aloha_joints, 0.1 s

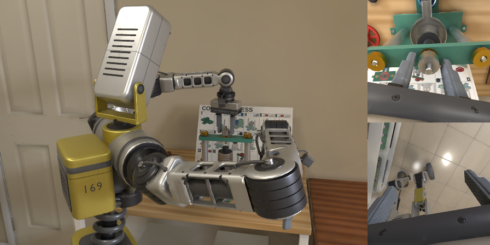R joints 132 69 -122 128 -74 88 -121, 330 -270 214, 0 0 -100, -7 -100 0, 110. L joints 108 41 -102 75 103 -94 67, 529 263 241, 0 1 -100, -56 83 1, 42. Torso joints 462. Base. Camera -223 -931 720, 41 86 -30, 90 -44 -3
[1.893, 0.710, -1.786, 1.306, 1.797, -1.637, 1.171, 0.38, 2.308, 1.206, -2.133, 2.239, -1.294, 1.528, -2.112, 1.00, 0.462, 0.000, 0.000, 0.000]

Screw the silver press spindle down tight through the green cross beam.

[1.911, 0.709, -1.818, 1.303, 1.823, -1.621, 1.608, 0.19, 2.308, 1.206, -2.132, 2.238, -1.293, 1.529, -2.113, 1.00, 0.461, 0.000, 0.000, 0.000]
